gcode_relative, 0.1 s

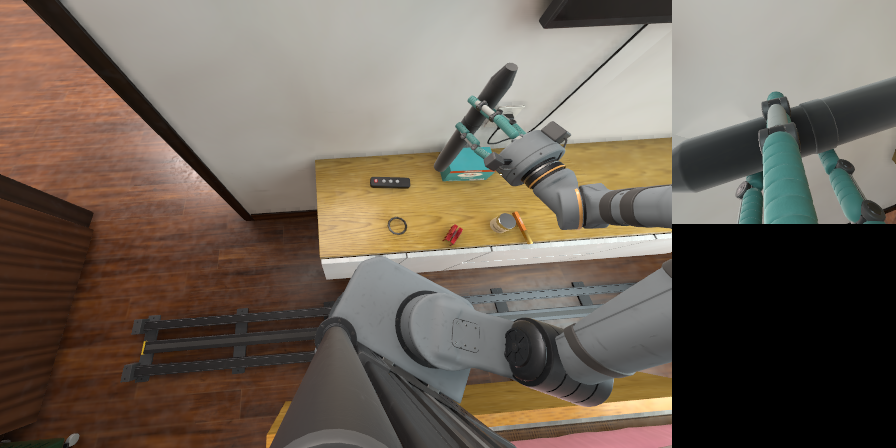R 542 120 885, 64 76 -15, 30 -42 -86, 63. Base. Camera -11 195 1294, 32 18 -93, 49 -87 0

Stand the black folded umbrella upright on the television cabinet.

G91 G1 X0.0 Y0.0 Z0.0 A0.0 B0.0 C0.0 S50.5
M100 (base) 13.8 -19.1 -3.3
